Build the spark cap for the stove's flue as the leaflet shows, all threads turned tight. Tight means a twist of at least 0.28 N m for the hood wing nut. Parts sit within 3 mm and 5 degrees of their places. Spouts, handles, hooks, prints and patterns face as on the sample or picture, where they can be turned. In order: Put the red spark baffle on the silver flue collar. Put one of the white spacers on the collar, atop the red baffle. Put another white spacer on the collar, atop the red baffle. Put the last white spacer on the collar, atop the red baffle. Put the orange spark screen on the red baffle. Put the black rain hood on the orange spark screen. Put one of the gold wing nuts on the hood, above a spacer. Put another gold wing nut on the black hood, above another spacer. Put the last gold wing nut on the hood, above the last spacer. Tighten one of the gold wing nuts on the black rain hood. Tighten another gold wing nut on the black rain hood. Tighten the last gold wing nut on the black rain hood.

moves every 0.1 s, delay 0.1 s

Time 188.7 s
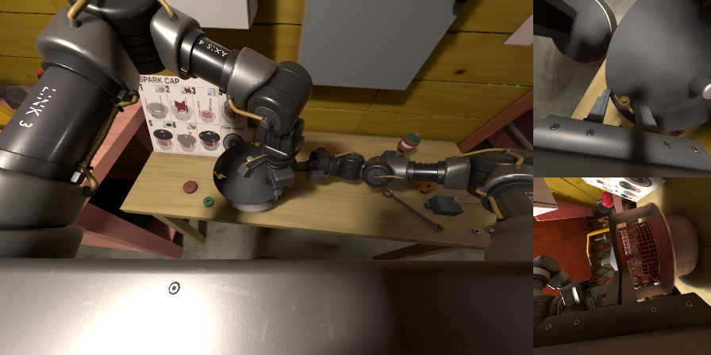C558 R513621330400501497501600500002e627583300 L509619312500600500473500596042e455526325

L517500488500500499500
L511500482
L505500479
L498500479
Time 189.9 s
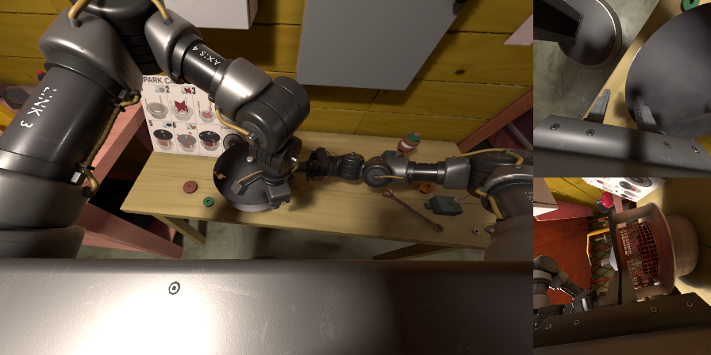C558 R513621330400501497501600500002e627583300 L503619303501600500473500596041e450526326

L499500521
L508500519
L516500515
L521499509
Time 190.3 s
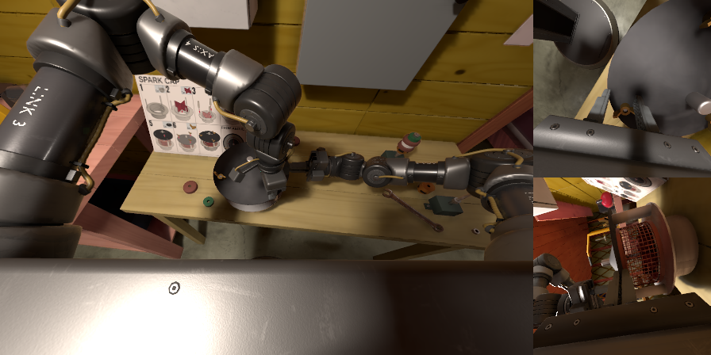C558 R513621330400501497501600500002e628583300 L504619310500600499473501596041e451527326

L522499506
L522500499
L519500492
L514500485
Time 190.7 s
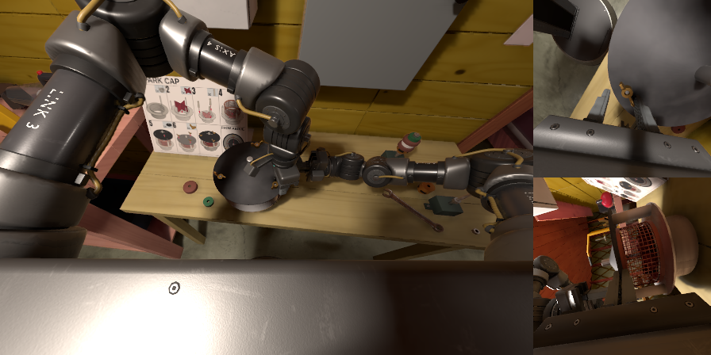C558 R513621330400501497501600500002e627583300 L512619312500600500472500596042e458527324

L509500481
L501500479
L494500479
L486500484
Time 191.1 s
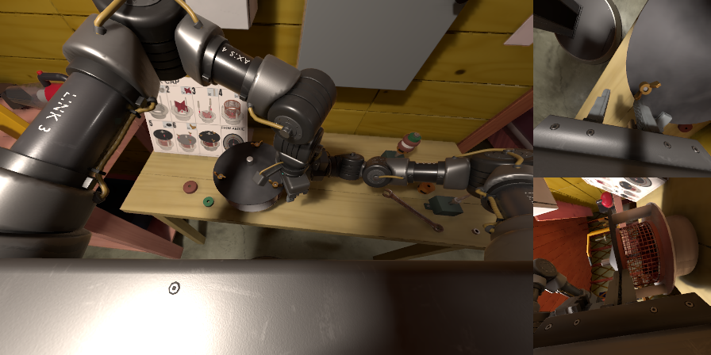C558 R513621330400501497501600500002e627583300 L515619304500600500473500596042e461528323

L480500489e488496502
L478500494
L477500498
L480500506
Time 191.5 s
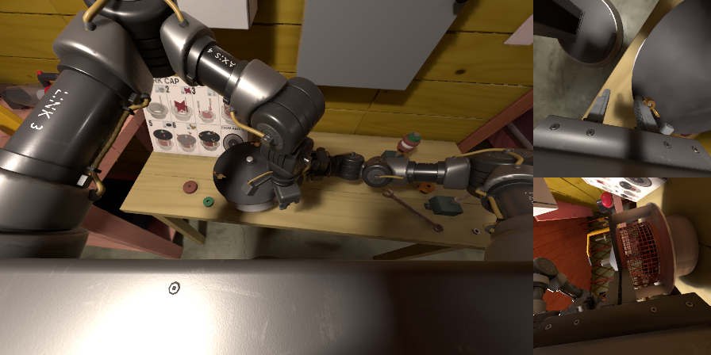C558 R513621330400501497501600500002e627583300 L507619301500600500473500596042e455526325

L484500513
L490500519
L495500521
L504500521
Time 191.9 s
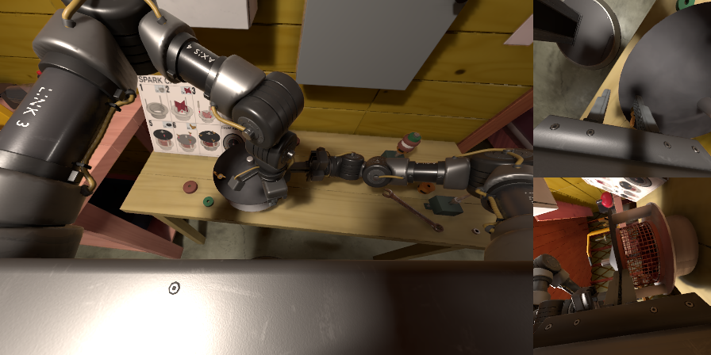C558 R513621330400501497501600500002e627583300 L502619305500600500473501596041e449527326

L512499517
L519499512
L521499508
L522500503
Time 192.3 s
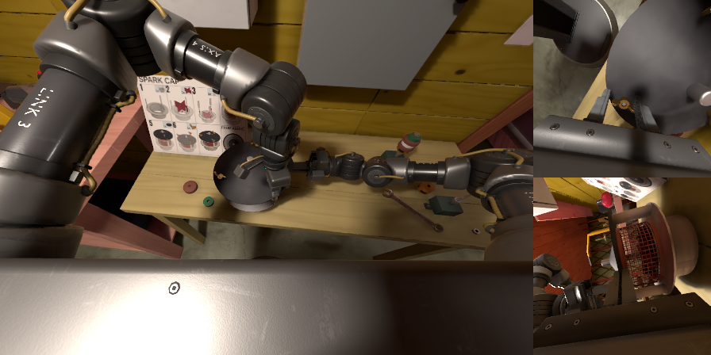C558 R513621330400501497501600500002e628583300 L507619312500600499472501596042e453527325

L521500496
L517500488
L512500482
L505500479
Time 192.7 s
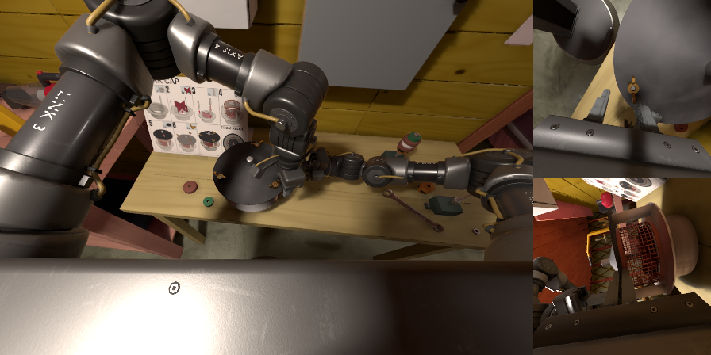C558 R513621330400501497501600500002e627583300 L514619309500600500472500596042e460528324

L498500479e504497498
L490500482
L483500487
L479500492
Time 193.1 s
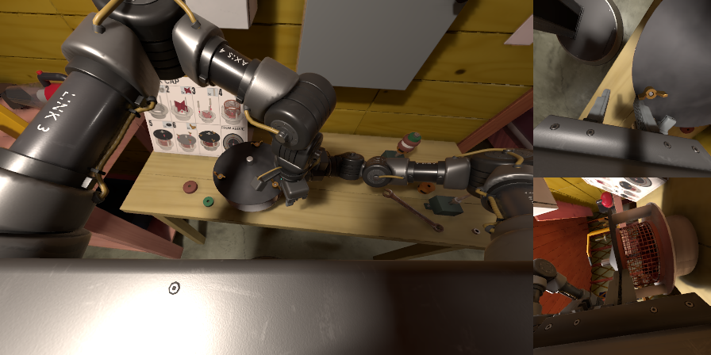C558 R513621330400501497501600500002e627583300 L513619302500600500473500596042e459527324

L477500495
L478500502
L481500509e482491501
L487500517e486485498
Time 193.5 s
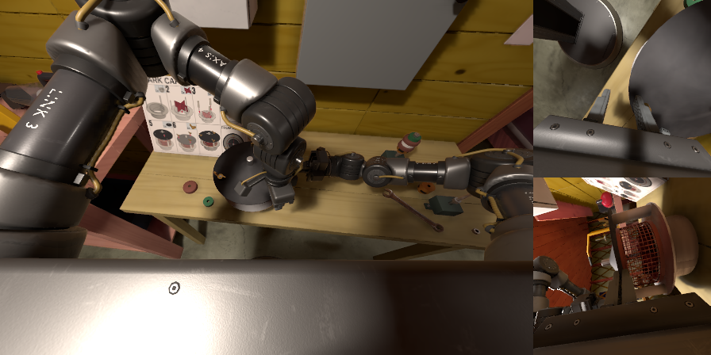C558 R513621330400501497501600500002e628583300 L505619301501600500473500596041e452526325

L493499520
L502499520
L510500517
L514500511
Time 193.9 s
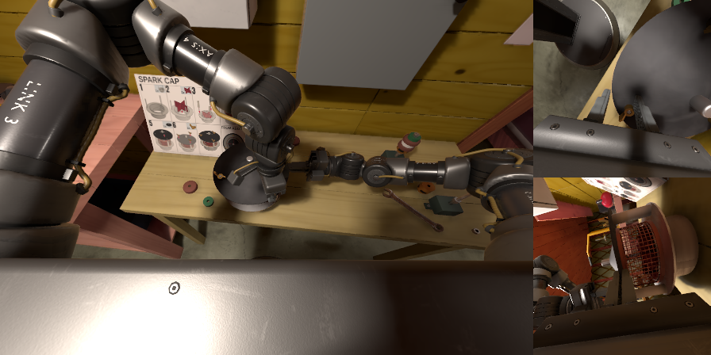C558 R513621330400501497501600500002e628583300 L504619309500600499473501596041e450523325

L514500506
L510500503
hold
hold
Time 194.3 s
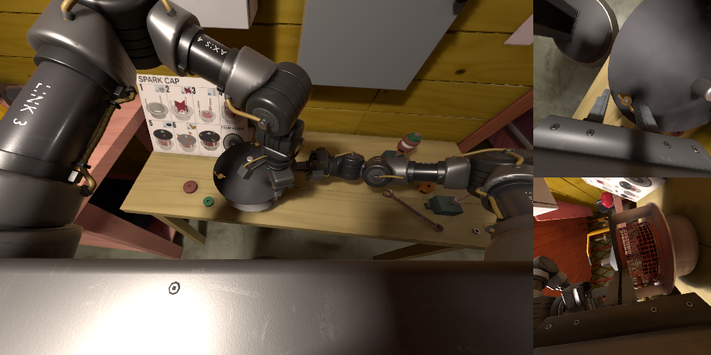C558 R513621330400501497501600500002e627583300 L507619311500600500472500596042e453524324

hold
L499500503
L498500507500500500460
L498500506500500500460
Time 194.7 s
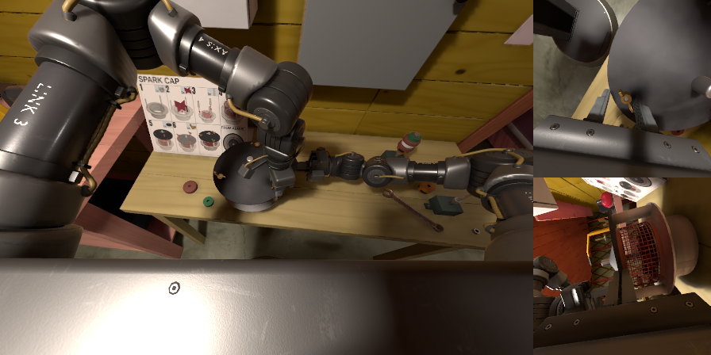C558 R513621330400501497501600500002e627583300 L507619312500600500473500596042e453524324

L499500503500500500460
L500500500500500500463
hold
L500499500
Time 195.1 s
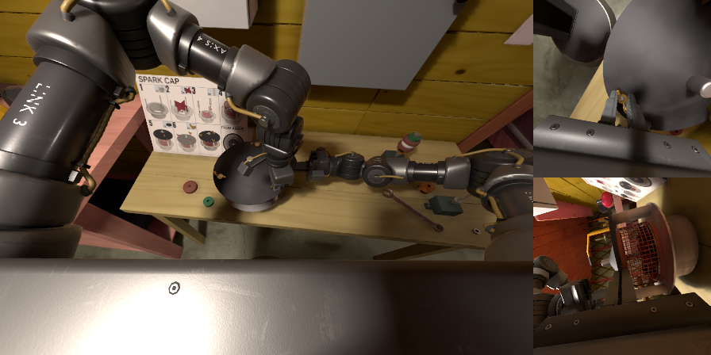C558 R513621330400501497501600500002e628583300 L507619313500600500472500596016e452524325

L500499500501504500500
L500499500501522500500
L500499500500543500500e504491496
L500499500500556500500
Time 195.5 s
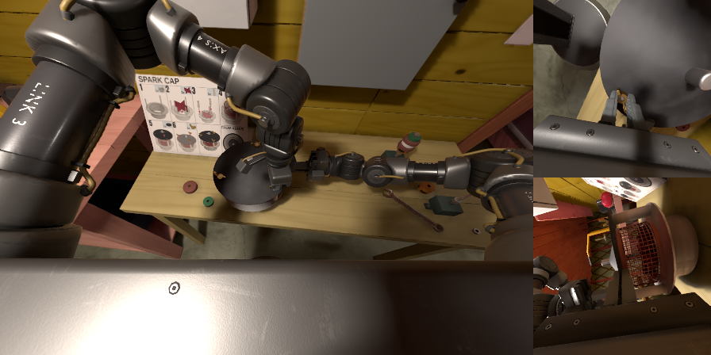C558 R513621330400501497501600500002e628583300 L507619312500600500500500600016e453523324

L500499500500559500500
L500499500500559500500
L500499500500560500500e504489495
L500499500500559500500
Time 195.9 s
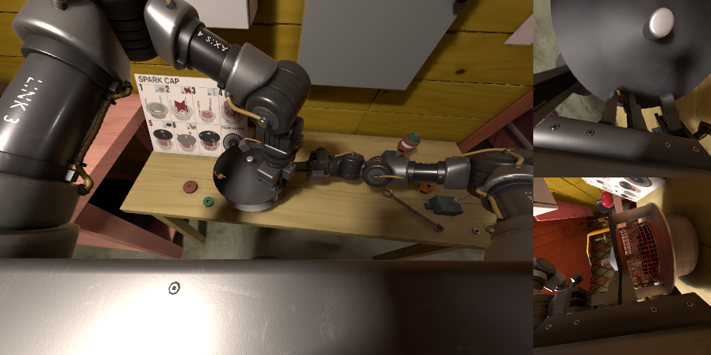C558 R513621330400501497501600500002e628583300 L507619312500600500571500570016e454519323

L500499500500560500500
L500499500500561500500e504490495
L501499500500559500500
R500500500 L500500500500500500500
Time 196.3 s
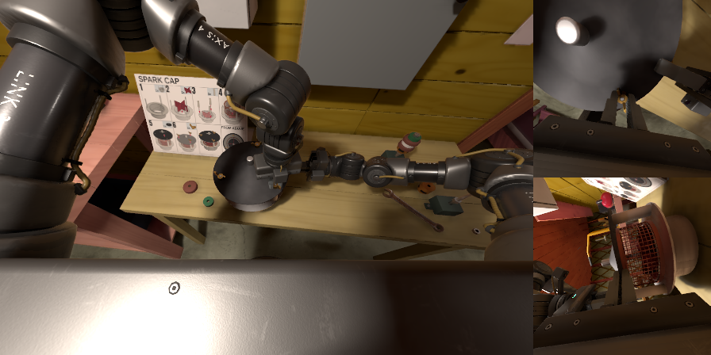C558 R513621330400501498501600500002e628583300 L507619313500600500600500500016e455516321

hold
hold
hold
hold
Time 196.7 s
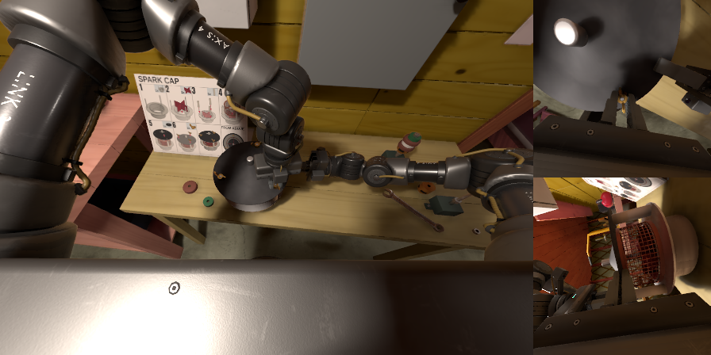C558 R513621330400501497501600500002e627583300 L507619312500600500598500518015e455517322

R500500500500501500520 L499500500500498500526
hold
hold
hold
R500500500500500500500
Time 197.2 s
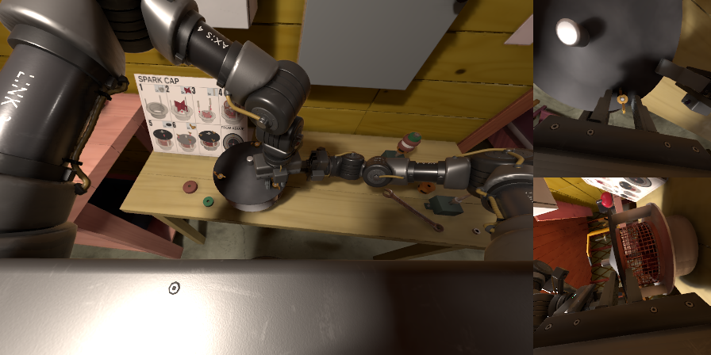C558 R513621330400501498501600500022e628583300 L506619313500600500598500519041e455517322

R504500500 L500494500
R511499500 L500485500
R520499500 L500474497
R528498500 L501465492
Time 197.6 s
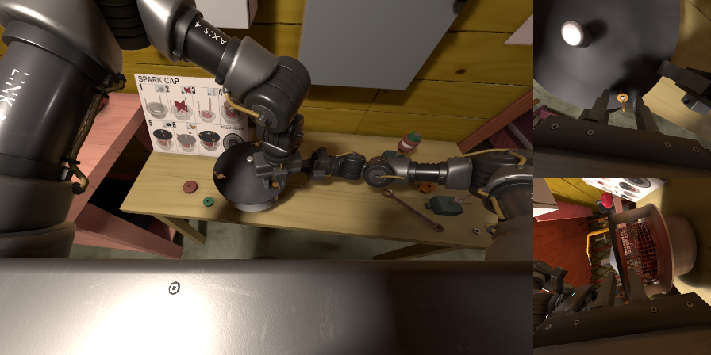C558 R516621330400501497501600499022e630582298 L506615312500600500598500519041e453513320

R531496500 L500463484e495470486
R533492500 L499466475
R527489500 L498475472
R519488500 L498485475
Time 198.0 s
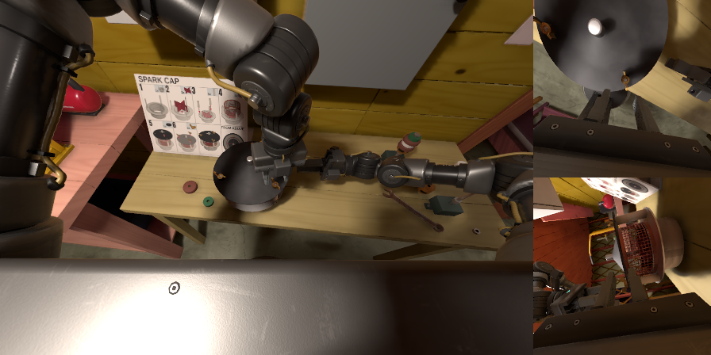C558 R528619331400501498501600500022e637578292 L506602305500600500598500519041e452503315

R510492500 L498493484
L499498493
R500499501
hold
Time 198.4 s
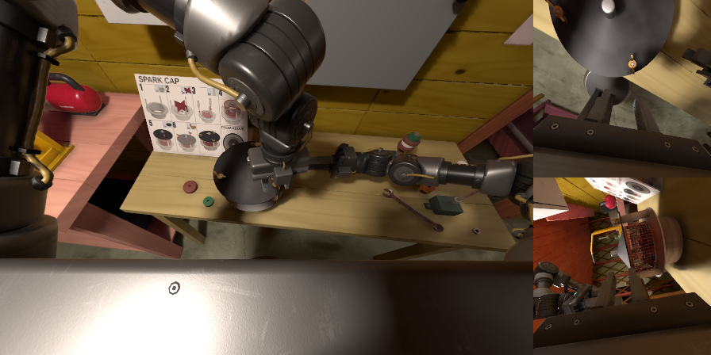C558 R532616331400501497501600500022e639576290 L506599300500600500598500519041e452501314

hold
hold
hold
hold
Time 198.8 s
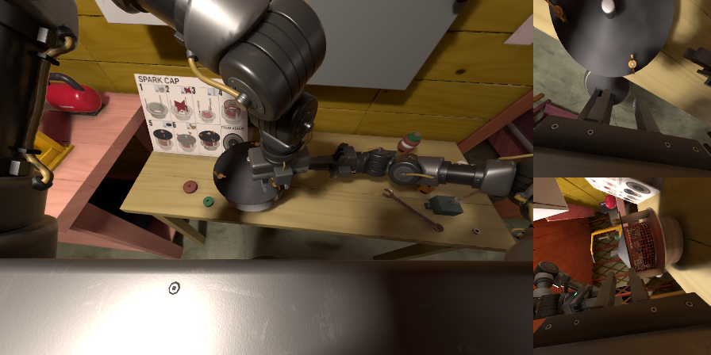C558 R532616331400501497501600500022e639576291 L506599300500600500598500519041e452501314

hold
hold
hold
hold
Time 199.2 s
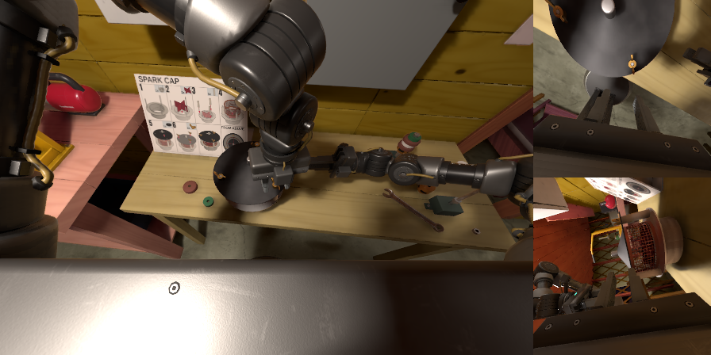C558 R532616331400501497501600500022e639576291 L506599300500600500598500519041e452501314

done
